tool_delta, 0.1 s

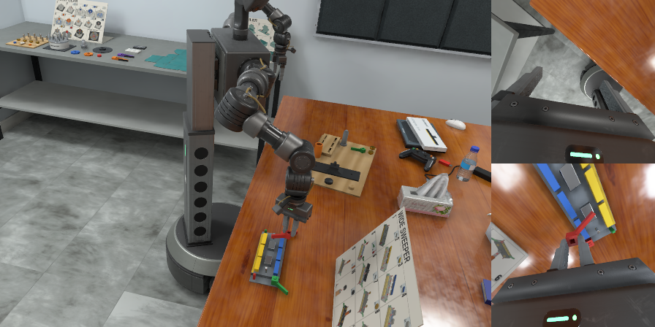R 209 886 1027, 0 100 1, -86 0 52, 19. L 239 783 2244, 0 100 0, 23 0 -97, 110. Base. Camera 975, 4 53 85, 100 -7 0

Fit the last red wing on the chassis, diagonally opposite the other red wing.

R554509501501501488481 L500500500 B500500500
